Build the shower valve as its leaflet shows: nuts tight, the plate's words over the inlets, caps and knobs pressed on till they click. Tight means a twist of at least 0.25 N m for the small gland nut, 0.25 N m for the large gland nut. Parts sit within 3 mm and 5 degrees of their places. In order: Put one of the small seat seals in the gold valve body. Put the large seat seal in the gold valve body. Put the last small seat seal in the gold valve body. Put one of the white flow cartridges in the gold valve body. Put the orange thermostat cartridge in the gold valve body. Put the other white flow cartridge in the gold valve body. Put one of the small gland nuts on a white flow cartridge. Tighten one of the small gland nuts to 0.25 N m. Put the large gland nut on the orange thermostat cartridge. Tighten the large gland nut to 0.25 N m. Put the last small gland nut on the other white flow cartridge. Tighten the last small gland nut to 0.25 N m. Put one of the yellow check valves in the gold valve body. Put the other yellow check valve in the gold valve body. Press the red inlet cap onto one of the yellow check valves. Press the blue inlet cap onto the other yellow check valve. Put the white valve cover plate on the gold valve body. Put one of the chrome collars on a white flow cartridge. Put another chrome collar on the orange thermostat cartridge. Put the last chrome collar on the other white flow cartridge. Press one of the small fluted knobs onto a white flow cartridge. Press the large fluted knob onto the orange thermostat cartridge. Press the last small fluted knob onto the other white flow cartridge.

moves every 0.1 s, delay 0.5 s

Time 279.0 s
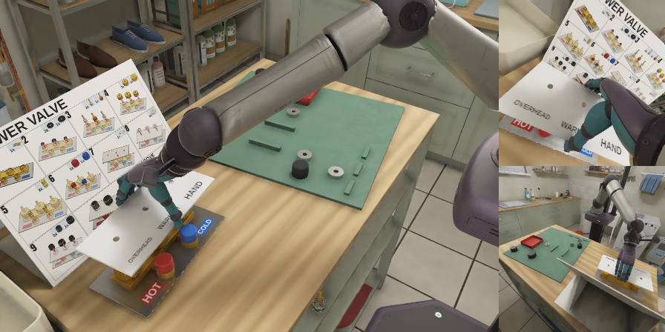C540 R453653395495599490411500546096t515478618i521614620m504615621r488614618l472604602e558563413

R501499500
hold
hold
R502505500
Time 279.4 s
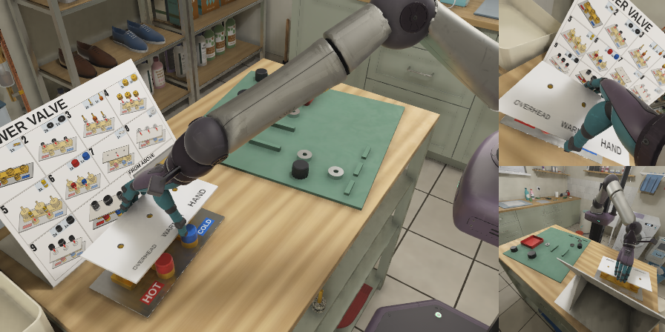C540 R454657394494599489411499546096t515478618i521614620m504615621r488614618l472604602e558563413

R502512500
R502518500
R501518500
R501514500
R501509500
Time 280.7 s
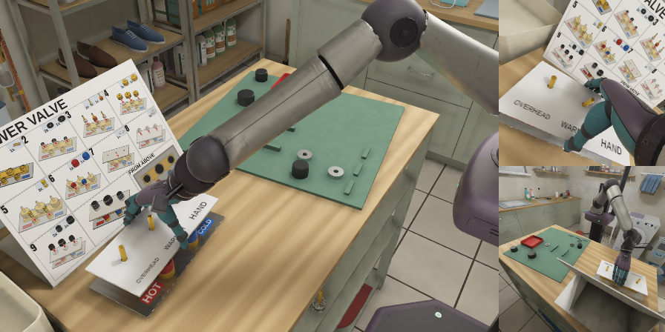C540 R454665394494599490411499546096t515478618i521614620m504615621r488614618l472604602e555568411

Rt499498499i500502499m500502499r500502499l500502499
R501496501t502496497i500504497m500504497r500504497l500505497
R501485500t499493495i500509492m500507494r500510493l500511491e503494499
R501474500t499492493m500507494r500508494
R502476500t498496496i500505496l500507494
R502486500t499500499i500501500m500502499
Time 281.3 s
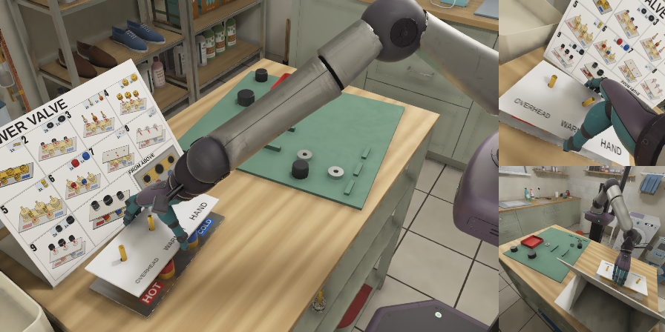C540 R454665394494599490411499546096t516477618i521616619m504616620r488615617l472605602e555568412

Ri500499501l499504497
Rt500500501l499504496
Rt500500501l499504496
Rl499503497
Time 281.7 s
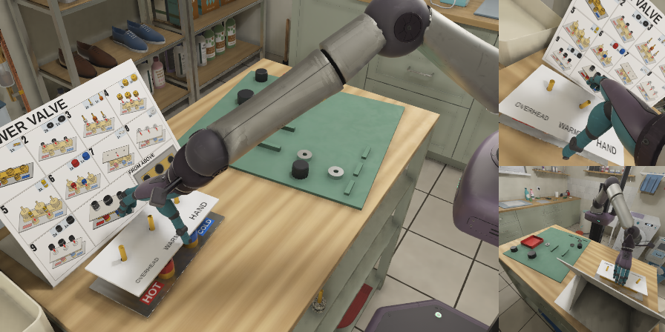C540 R454660394494599489411499546096t516469612i521624612m504623614r487624611l473613596e556566412

Rt500502502i501497503m500499501r500498501
Rt500507505i502492507m501495504r500476507l500493506
Rt502511507i503488509m502489508r500436496l503460516
Rt500514508i502487508m502485509r502424470l507428500
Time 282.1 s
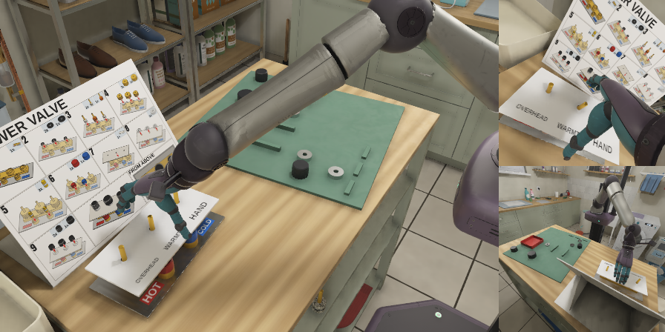C540 R454659394494599489411499546096t515470613i521623613m504624614r487624610l472618591e557564412

Rt502511505i501489505m501487507r503444454l507430466
Rt501507503r502478464l504460456
Rt499503501i500497501r501495480l502491469
Rr500499491
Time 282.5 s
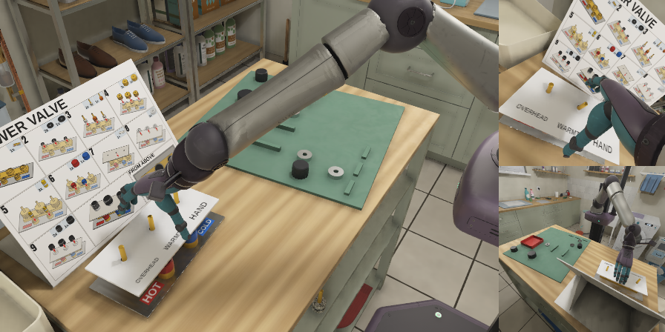C540 R454659394494599489411499546096t515476617i523617619m505619618r487596617l472607599e557564412

Rr500500498
Rr500500498l500500498
Rl500500499
hold
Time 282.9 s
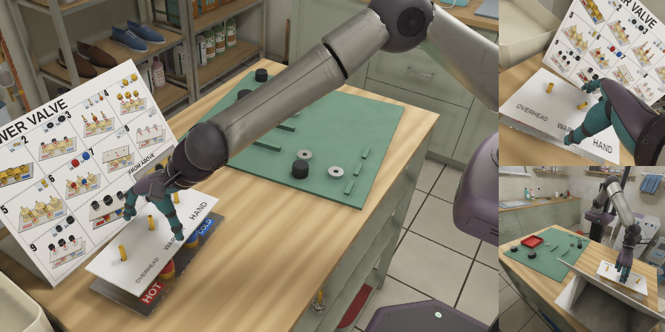C540 R454659394494599489411499546096t517487623i524606624m506606625r490540573l478538566e557564412

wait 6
R503483502t500511501i500492501m500493500
R506467505t500517501i500484501m500487500
R517459515501500500500t500516501i500485501m500488500
R530466526t500513500i500488500m501488500
R540482535501499499500t500512500i500488500m501488500e528464516
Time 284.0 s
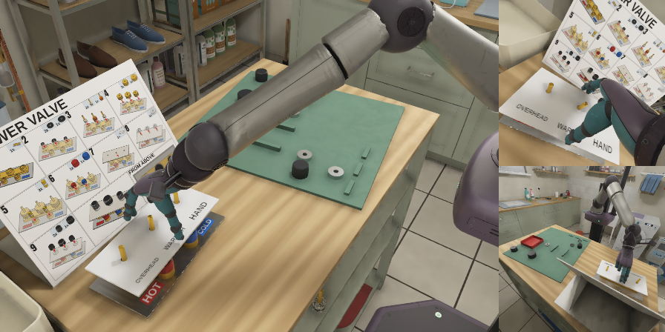C540 R454659394494599489411499546096t515488623i524606624m506606625r490540566l478539560e557564412

R546496540501499499500t500507500i500490500m500488500
R548506542502499498500t500505500i500495500m500495500
R549509543i500498500m500495500
R549509543502500499500t500506500i500497500m500498500l500500499
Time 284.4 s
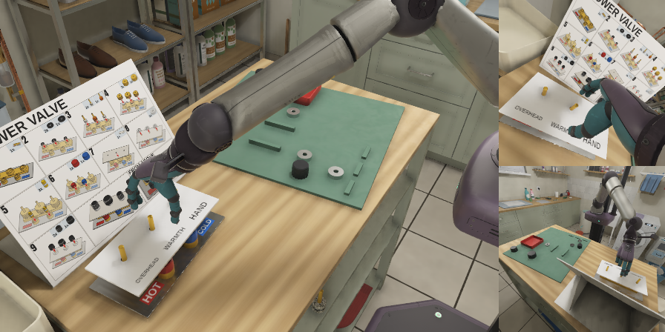C540 R457649397494599490411499546073t515504624i523590625m506594625r490540566l478539560e561559414

R549509544502500499500t500501500i500499500m500497500l501500500e524480506
R549509543502499498500t500507500i500496500m500497500r500501499l501500499e522482503
R549510543t500498500i500501500m500499500r500501500l501500500e520484502
R549510543502499498500t500498500e518486501
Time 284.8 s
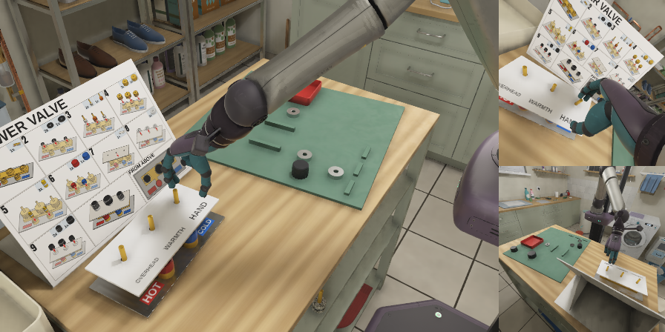C540 R474648413495600492411499545053t515514624i523580625m506582625r490540566l478539560e573544421

R548510542r500500501
R544509538
R539508533501500499500e502495473
R537508531e495500462
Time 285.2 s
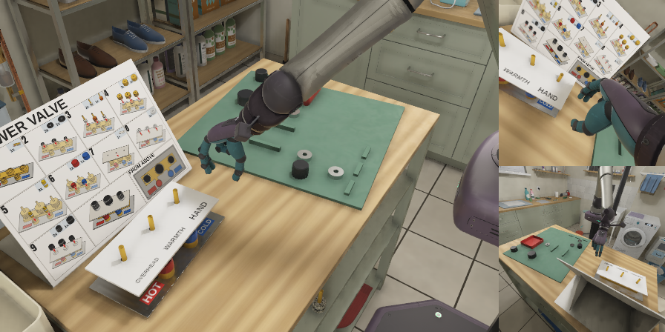C540 R490651428497600494411499545045t515518624i523577625m506578625r490540566l479539559e581537422

R540508534502500499500
R544508539502500499500
R547508543502499499500
R548509544502499499500
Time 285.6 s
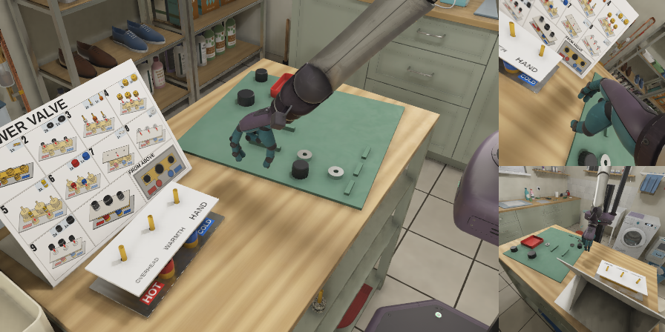C540 R504654441497600495410500544049t515515624i523579625m506579625r490540566l479539559e585534421

R547514542
R543518537502500499500
R531523526
R518523515
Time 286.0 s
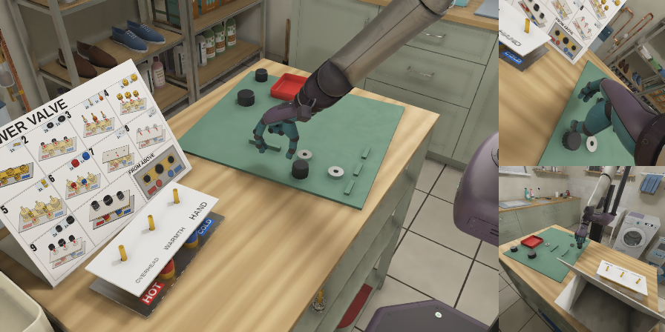C540 R517657453499600497410500544049t515515624i523579625m506579625r490540566l479539559e583535409

R508517506
hold
hold
R501500500
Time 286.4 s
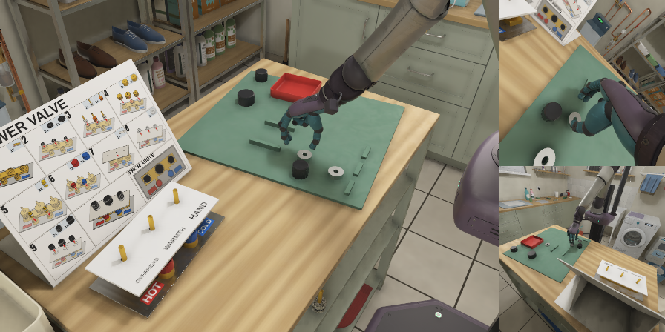C540 R533663467500600499410500543049t515515624i523579625m506579625r490540566l479539559e579538411

hold
R500501500
R501507500
R501513500
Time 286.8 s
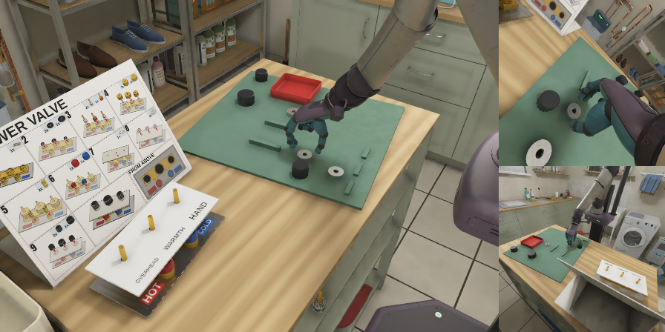C540 R536668469500600500410500543049t515515624i523579625m506579625r490540566l479539559e573544413

R501515500
R501512500
R501507500e494506502
Re498502502
hold
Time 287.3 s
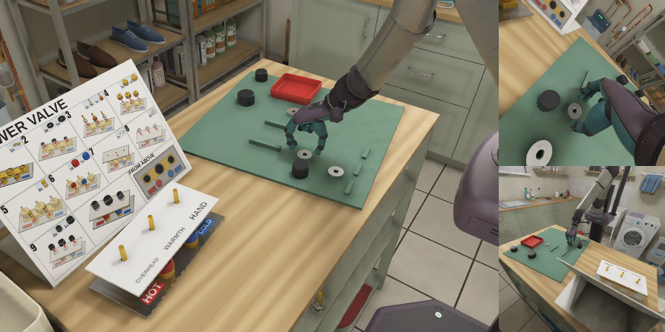C540 R535669469500600500410500543049t515515624i523579625m506579625r490540566l479539559e572544413

hold
hold
Rt500505500i500495500m500495500
hold
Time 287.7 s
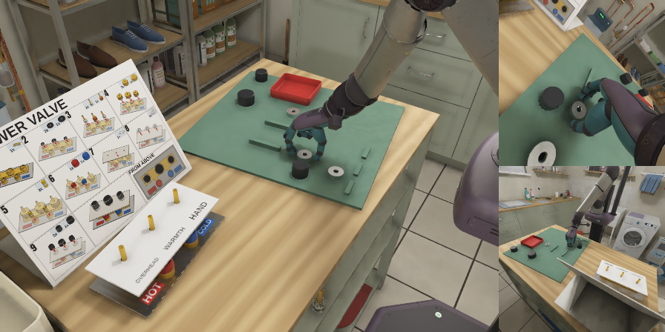C540 R535674469500600500410500543049t515515624i523579625m506579625r490540566l479539559e568548413

Rt500505500i500495500m500495500
Rt500504500i500495500m500495500
Rt500504500i500495500m500495500
Rt500504500i500495500m500495500
Rt500504500i500495500m500495500
Rt500499500i500497500m500499500
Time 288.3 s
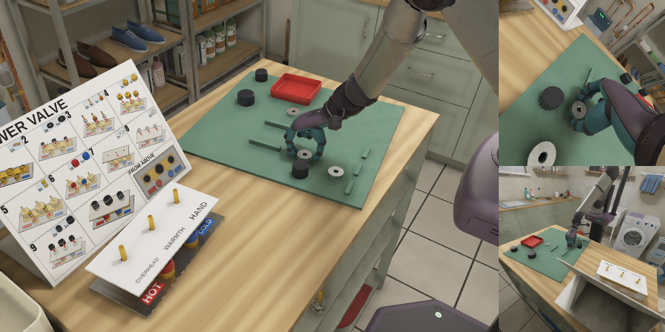C540 R535674469500600500410500543041t515519624i523575625m506574625r490540566l479539559e568548413

Rt500508498i500496499m500497499r500500499l500500499
Rt501517496i499494498m500494497r500500497l500500497
R501496500t502523494i499491497m499491496
R499482498r500500497
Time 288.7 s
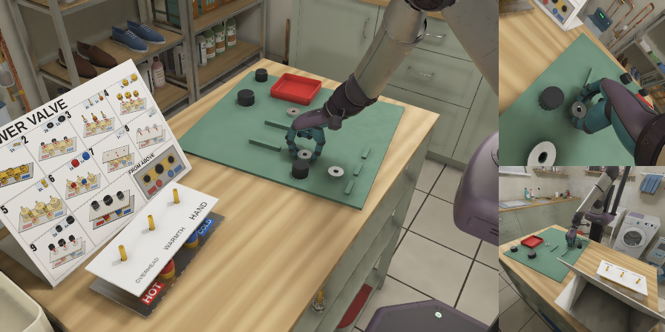C540 R535674469500600500410500543033t515522624i523570626m506570625r490540566l479539559e568548413

R495468493i499489497m499489496r500500497l501501498
R484462482m500489497l501501498
R473466472500499500500r500500497l501501498
R461476462i498491498r500500497l500500498
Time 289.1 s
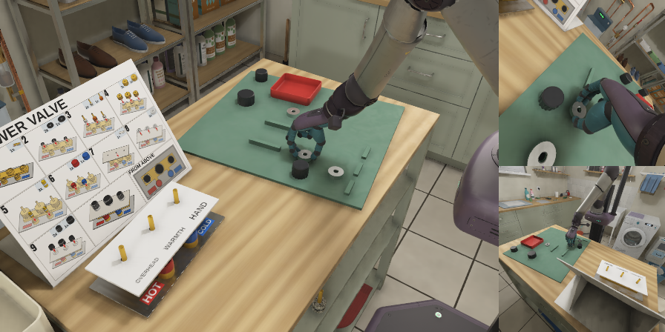C540 R535674469500600500410500543030t515524624i524568625m506568625r490540564l479539558e568548413

R456484457500498500500e513489488
R453489454r500501497l500500498e508494493
R453490453e506495503
R454491453500499500500
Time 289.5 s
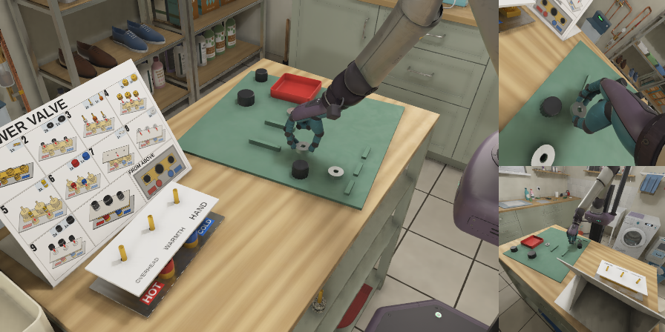C540 R532664466500600500410500543029t515524624i524567625m506568625r490540561l479540555e575541411

R454490454500499501500t501521494i499490497r500501499l500501499e503499532
R453489455500498501500e497504529
R453489453500498501500e490510517
R453490452r499501499l500501499e484513509
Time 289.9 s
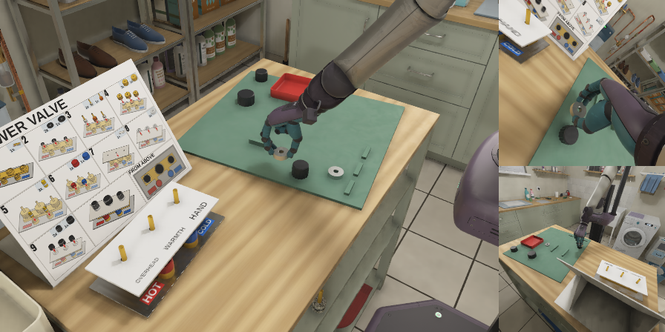C540 R514658449500600500409501542029t515524624i523567625m506568625r490541558l479540552e582536407

R453490452e480516502
R453490453500498501500e477519497
R454491453e476522494
R454491454i499494498m500488495r500501500e474524491
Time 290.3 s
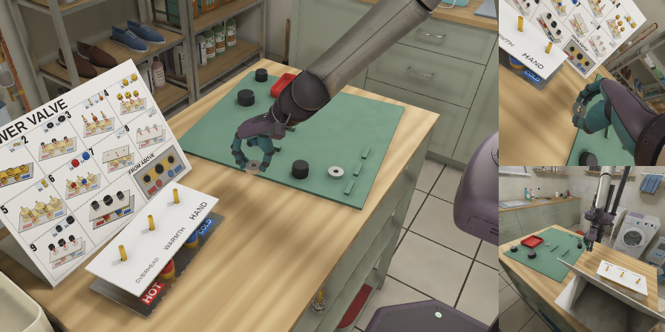C540 R498655433500600500408500540029t515524624i524567625m506568625r490542557l478541552e582536417

R454490454500499500500e473527489
R453490453e472530486
R454490453500498501500e472533483
R454490453e471538480
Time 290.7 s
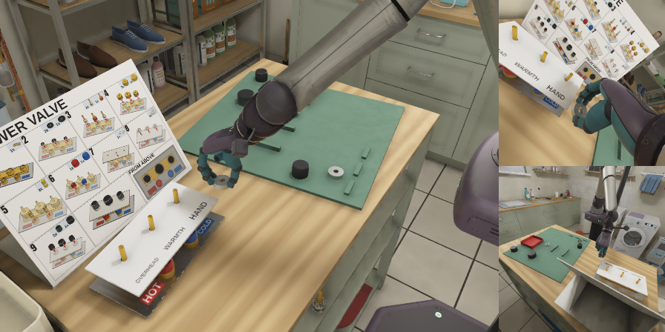C540 R483652418500600500408500539027t515525624i524565624m506568626r490542556l478542551e576541418

R454490453e471543477
R454490454500499501500e471549473
R457493457e473554470
R467500467500499501500e478551473
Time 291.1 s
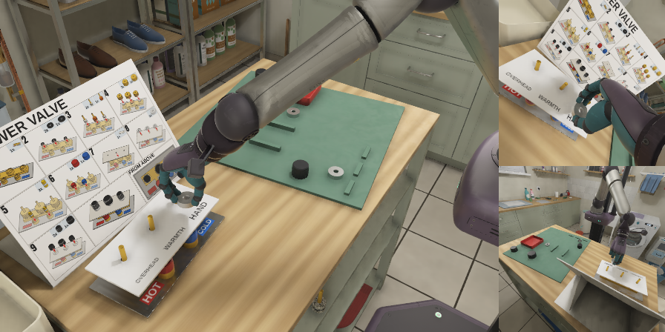C540 R466649401500600500407500538027t515525624i524565624m506568625r490543556l478542551e567549414

R479507478e485541480
R490507490e492525489
Re496512495
hold
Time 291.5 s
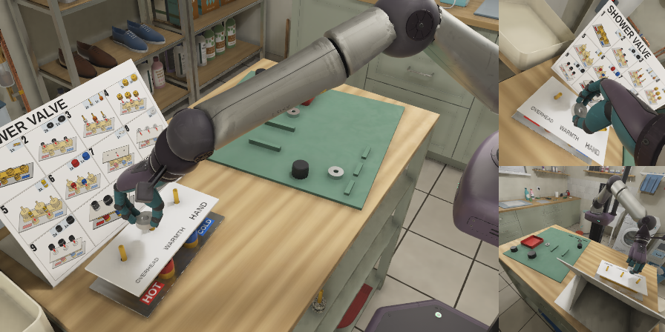C540 R450646385500600500407500536027t515525624i524565624m506568625r490543556l478542551e558563407

hold
R502500500
R501504500
R500508500
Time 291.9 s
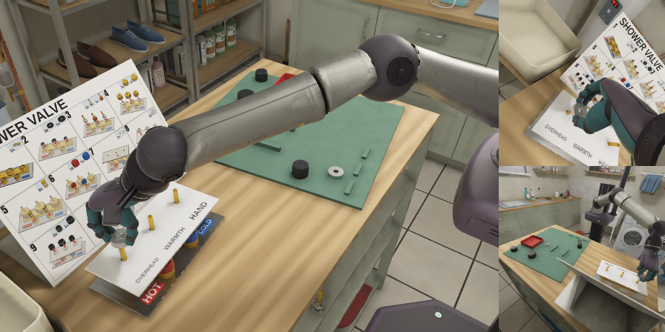C540 R442649377500600500407500535027t515525624i524565624m506568625r490543556l478542551e552578399

R500510500
R501509500
R502506500
hold
R502502501500500499500
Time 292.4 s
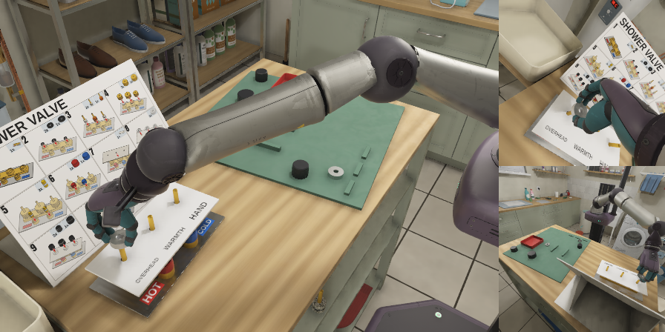C540 R442649377499600500407499535027t515525624i524565624m506568625r490543556l478542551e552579399

hold
hold
hold
R502509501
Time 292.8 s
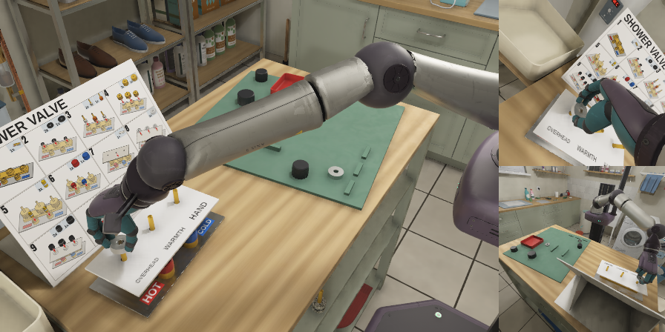C540 R442652377499600500407499535027t515525624i524565624m506568625r490543556l478542551e551581399

R501520501
R502524501
R501518501
R502508501
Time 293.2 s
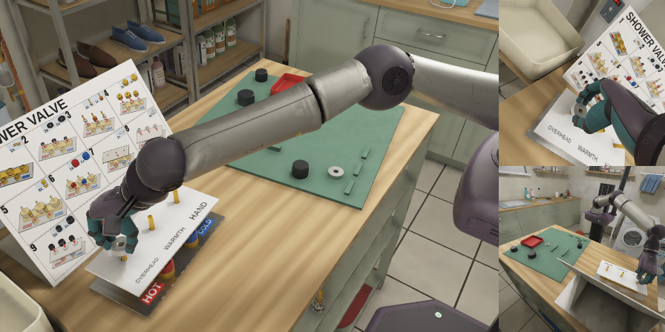C540 R442653377500600500406500535027t516525624i524565624m506568625r490543556l478542551e551581399

hold
hold
hold
Rt499520494i499495499m500488495
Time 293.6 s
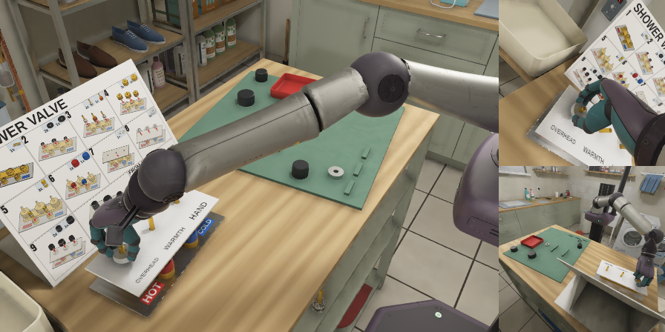C540 R442659377500600500407500535027t516525624i524565624m506568625r490543556l478542551e550584399

hold
hold
hold
hold
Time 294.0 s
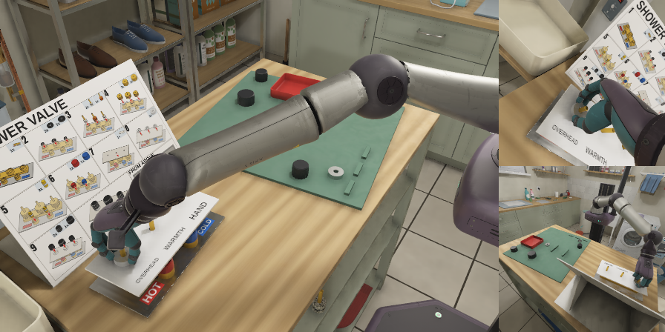C540 R442661377500600500406500535027t516525624i524565624m506568625r490543556l478542551e550585399

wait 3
Rt498515496i499496499m500491497
R502499501t499505499i500499500m500497499
Rt500499500i500501500m500501500
R502496502t500497500i500503500m500503500
R502481502t500496500i500505500m500505500
R504464505t499491500i500512500m500510500r500498503l500498503
R512455516m500508500r500497504l500499503e511461513
R522460530t499495500r500498506l501498506e517449523
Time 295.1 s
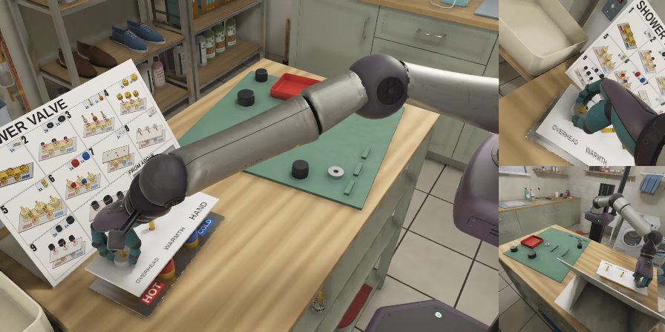C540 R442661377500600500407500535029t516523624i524566625m506569625r490543556l478542551e550585399

R531476545t499499500l500499502e521447532
R536492553l501498504e523453535
R538504557r500500502l501499503e523461534
R538507558r500500502e523466532
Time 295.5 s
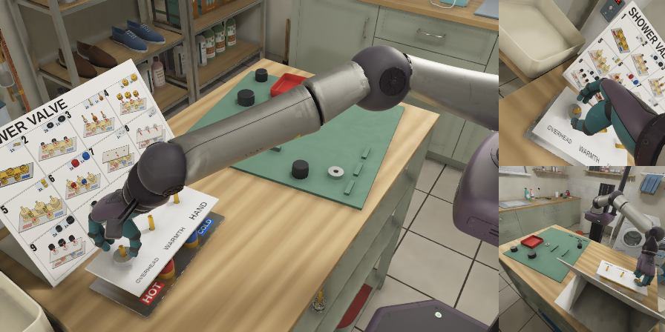C540 R442653378500600500407500536044t516517624i524574625m507576625r490542558l478541552e550582400

R539508557r500500502e522471530
R539508557r500500502l500500501e522475528
R539509557e522479527
R538509558e521482526
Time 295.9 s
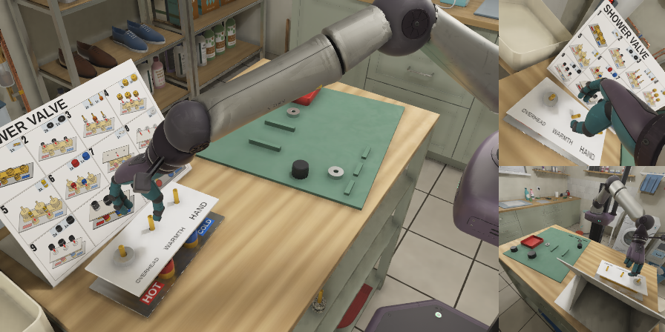C540 R453647396500600500407500536050t515514624i524579625m507579625r490540563l479539558e559561412

R538508558e521484526
R538508558e521487527
R538508557e521489527
R539509557e520492528
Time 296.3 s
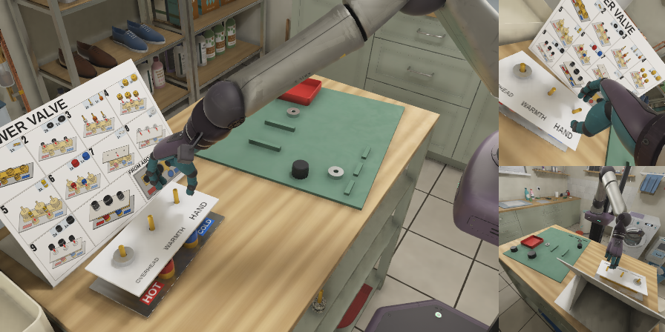C540 R464649413500600500407500536050t515514624i524579625m507579625r490540565l479539559e565553420

R538508558e521493530
R539509558e521496532
R538508558e523498535
R538509557e525501538
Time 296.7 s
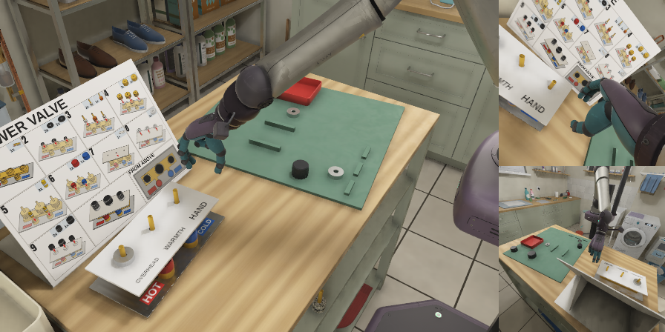C540 R479653436500600500407500536050t515514624i524579625m507579625r490540566l479539559e575546431

R538509557e527504542
R538509557e531507545
R539509557e535511548
R538508558e540515549
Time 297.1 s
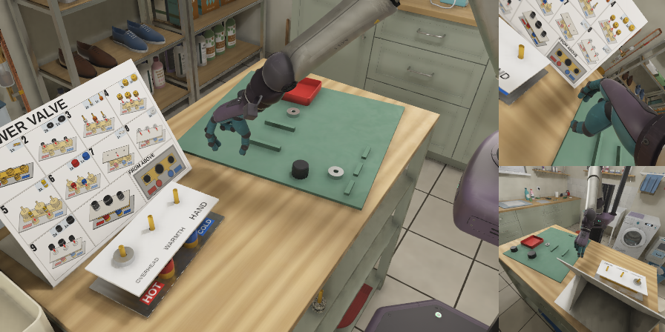C540 R490656454500600500407500535050t515514624i524579625m507579625r490540566l479539559e580544439

R538509557
R538508558
R538509557e558534554
R538509557e565544554
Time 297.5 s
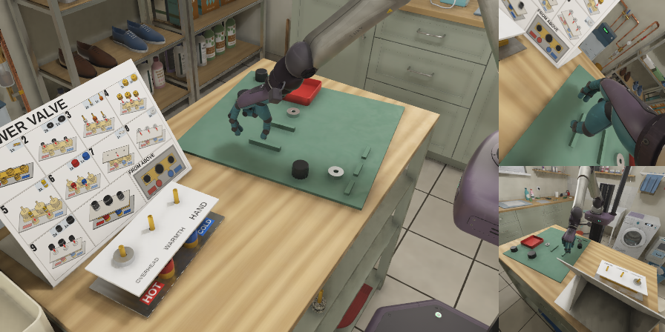C540 R504660476500600500406500535050t515514624i524579625m507579625r490540566l479539559e592545457

R538508557e566550549
R536508556e562553540
R530509546
R522510533
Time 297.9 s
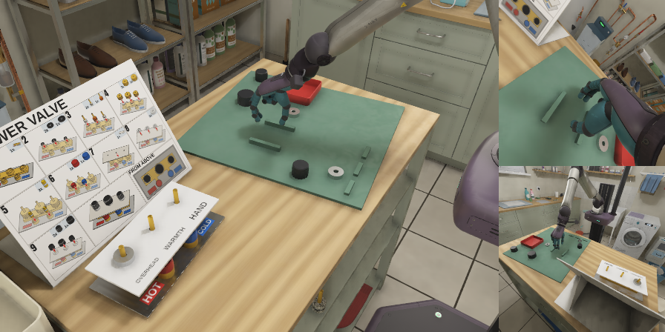C540 R515662494500600500406500535050t515514624i524579625m507579625r490540566l479539559e604550469

R512507517
hold
R502500501
hold
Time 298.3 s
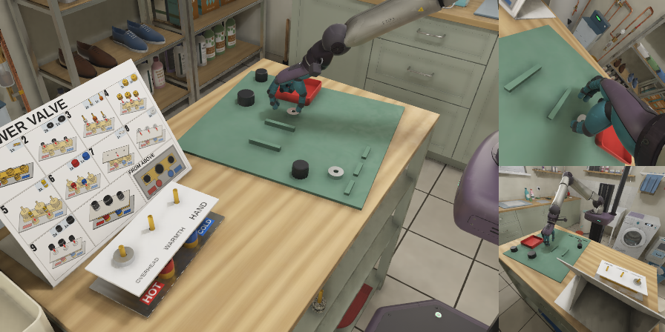C540 R529666516500600500407500536050t515514624i524579625m507579625r490540566l479539559e630570489

hold
hold
hold
R500500498
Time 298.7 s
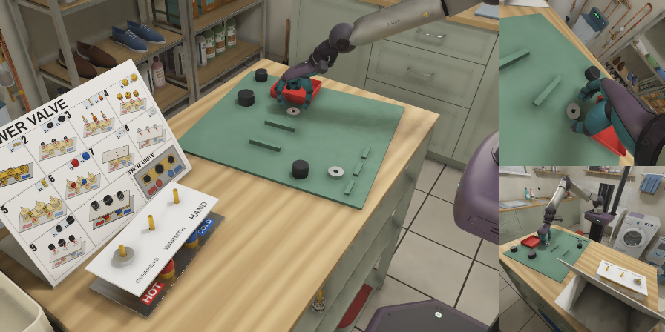C540 R532668521500600500406500535050t515514624i524579625m507579625r490540566l479539559e634574491

R499500497
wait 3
R501506499e504512504
R502512499e506518506
R502515499
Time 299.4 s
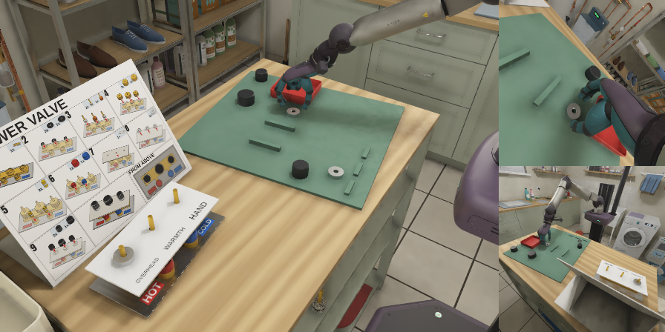C540 R532668520500600500407500535050t515514624i524579625m507579625r490540566l479539559e633574491

R501511499
hold
hold
R501500499
hold
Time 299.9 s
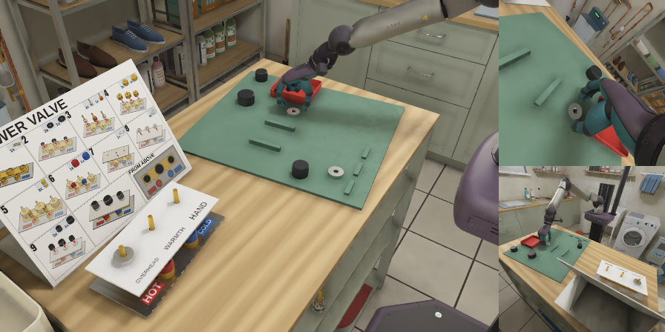C540 R532670520500600500406500535050t515514624i524579625m507579625r490540566l479539559e634577492

hold
hold
R500500499t500505500i500496500m500496500
R500501499
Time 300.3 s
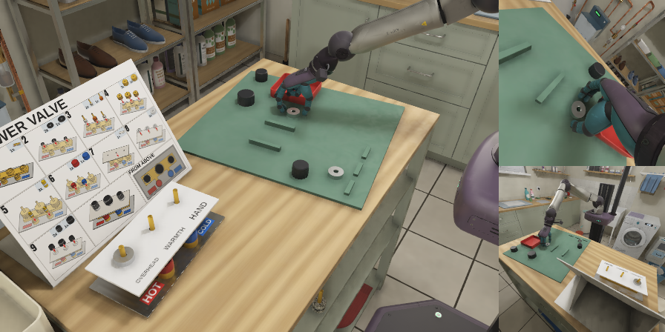C540 R532673520500600500407500535050t515514624i524579625m507579625r490540566l479539559e634579493

Rt500505500i500496500m500496500
Rt500504500i500496500m500496500
Rt500504500m500496500
Ri500497500m500496500
Rt500503500i500497500m500496500
Rt500504500m500496500
Ri500497500m500496500
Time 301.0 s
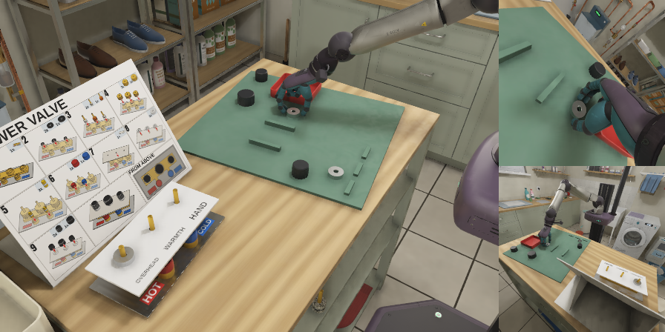C540 R532674520500600500407500535041t515519624i524575625m507575625r490540566l479539559e634580493

R500498497t500499500i500497501m500501500
R495491488t500501500i500501501m500499500
R488484476t500510498i499498500m500496499r500500499l500500499
R479481461t501518495i499495498m499492497r500500497l501500497
